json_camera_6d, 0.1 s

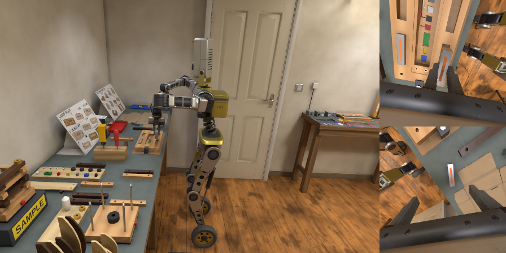R -217 -121 1960, -5 93 35, -95 -16 28, 110. L -234 48 1651, -6 94 35, 100 5 3, 19. Base. Camera 742, 5 -93 -35
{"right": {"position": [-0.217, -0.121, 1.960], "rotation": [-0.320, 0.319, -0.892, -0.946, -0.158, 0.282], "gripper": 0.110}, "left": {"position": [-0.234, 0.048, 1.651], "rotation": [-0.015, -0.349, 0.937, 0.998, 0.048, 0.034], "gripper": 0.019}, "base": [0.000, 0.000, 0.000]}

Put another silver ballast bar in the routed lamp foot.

{"right": {"position": [-0.217, -0.121, 1.960], "rotation": [-0.320, 0.319, -0.892, -0.946, -0.159, 0.282], "gripper": 0.110}, "left": {"position": [-0.236, 0.069, 1.658], "rotation": [-0.013, -0.351, 0.936, 0.998, 0.050, 0.032], "gripper": 0.009}, "base": [0.000, 0.000, 0.000]}
